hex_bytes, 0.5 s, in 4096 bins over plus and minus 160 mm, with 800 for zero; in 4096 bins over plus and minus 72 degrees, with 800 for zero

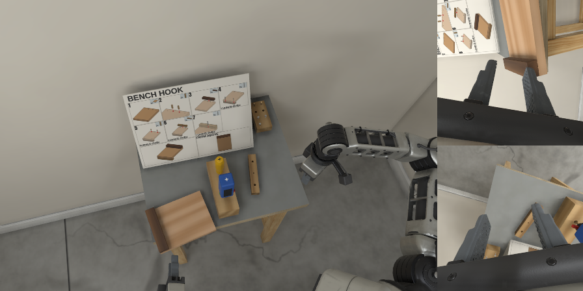R 265 975 395, 0 100 0, -71 0 -71, 54. L -141 1160 174, -8 38 92, -26 88 -39, 35. Base. Camera 1253, 0 90 44, 100 0 0

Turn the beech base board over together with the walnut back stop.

80080080080080080081E72E9538DA9DC60E613938800800800
